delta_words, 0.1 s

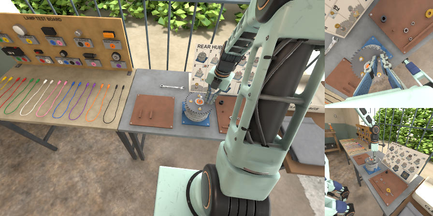R 249 576 457, -1 100 1, 81 1 -58, 12. Base. Camera 710, 0 82 57, 100 0 0

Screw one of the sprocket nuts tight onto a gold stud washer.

R right 1 near 1 cw 5 close 5 B500500500
